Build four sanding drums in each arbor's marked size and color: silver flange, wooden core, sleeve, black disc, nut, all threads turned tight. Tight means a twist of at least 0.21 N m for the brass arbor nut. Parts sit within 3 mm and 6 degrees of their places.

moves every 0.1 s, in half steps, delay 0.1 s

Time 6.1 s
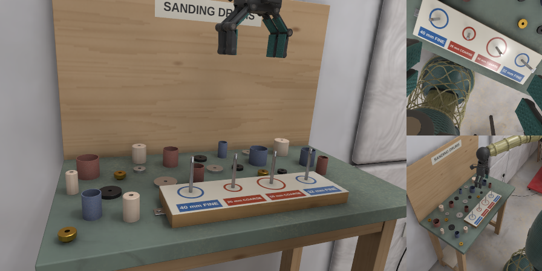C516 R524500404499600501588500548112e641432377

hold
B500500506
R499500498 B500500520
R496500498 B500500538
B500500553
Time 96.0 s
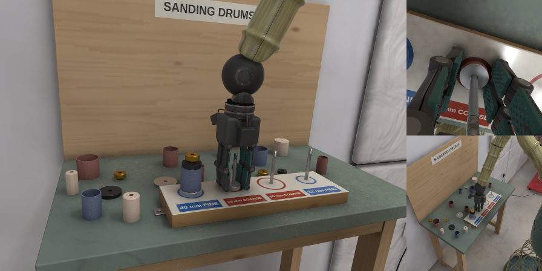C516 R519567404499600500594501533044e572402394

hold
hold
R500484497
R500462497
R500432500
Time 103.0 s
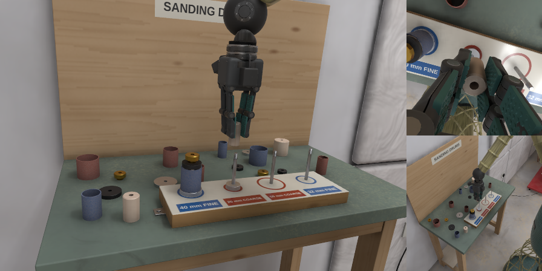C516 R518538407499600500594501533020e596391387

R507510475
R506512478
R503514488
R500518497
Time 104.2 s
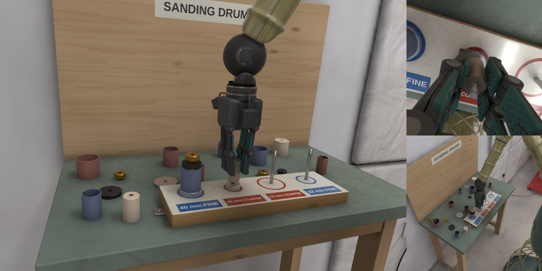C516 R519559403499600500594501533020e579398392

hold
R500500500
hold
R500500500500500500516
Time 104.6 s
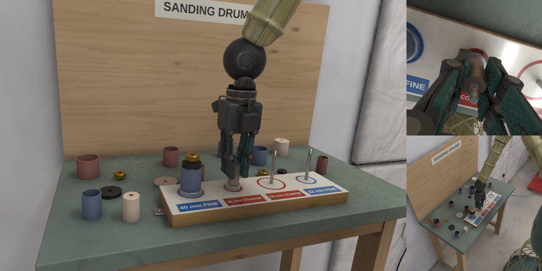C516 R519560403499600500594501533020e578398392

hold
hold
hold
hold
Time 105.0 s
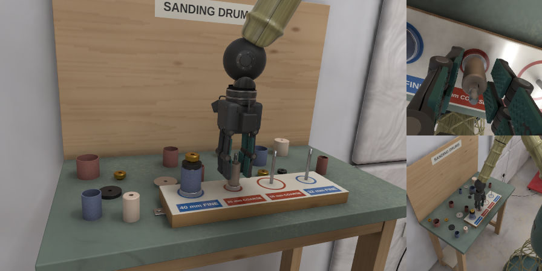C516 R519560404499600500594501533036e578398392

hold
R499484498
R500464500
R503436500
R508416504500500500507e580468481
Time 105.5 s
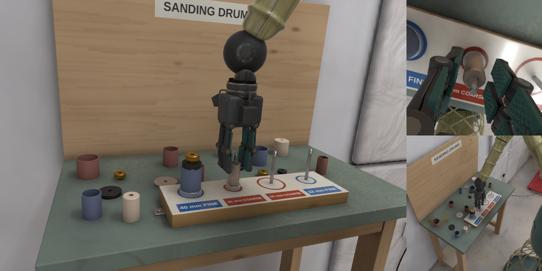C516 R520552404499600501594501533036e584394389

R531422519e598474488
R557446537e601486496
R574478550e592502507
R583504556e581514515
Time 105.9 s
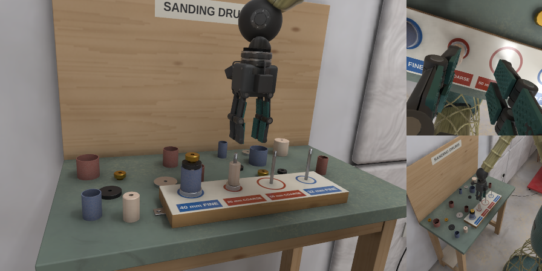C516 R530540411499600500594501533043e605391388

R583518556e570518518
R585522555e566520519
R586522556e566522516
R586522556e564524513
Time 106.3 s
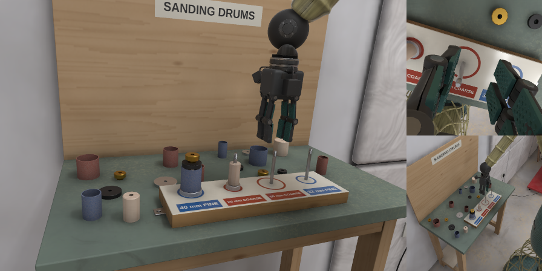C516 R549544423499600500594501533043e622396392

R584524557e563526511
R582522559e561526510
R584522557e563526508
R587522558e562528507
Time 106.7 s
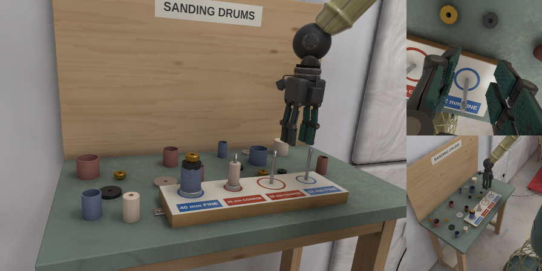C516 R567549436499600500594501533043e637402395

R586522556e561528505
R582522554e555530504
R571524550
R557528540
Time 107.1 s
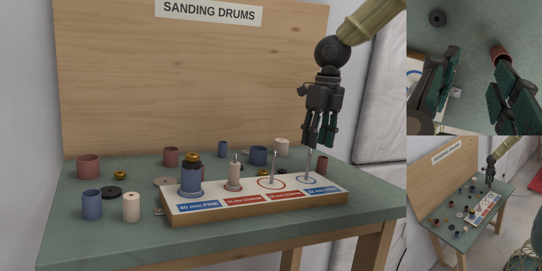C516 R585554447499600500594501533043e650409396

R535526524
R514520509
R504510502
hold
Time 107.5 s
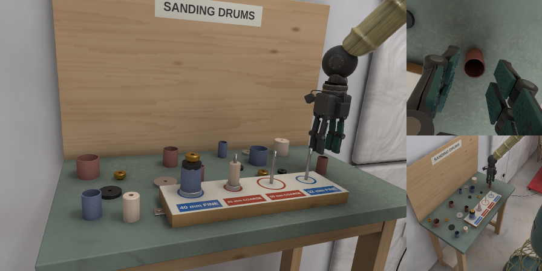C516 R589559451499600500594501533043e651412398

hold
R499500498
R499500498
hold
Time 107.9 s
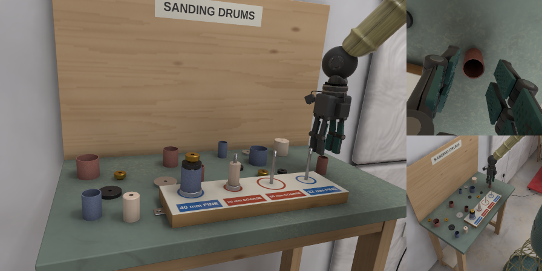C516 R590559451500600500594500533043e650412398

R498498497
hold
hold
hold
R500512500e506512508
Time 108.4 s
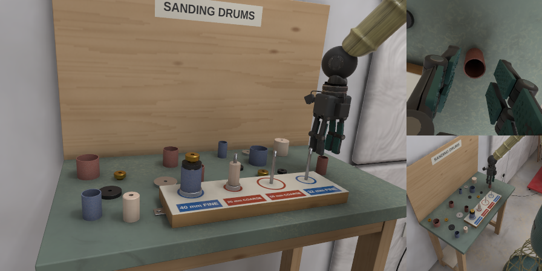C516 R589559451500600501594500533043e650412398

R500526500e499518516
R500538500
R500542500
R499534498
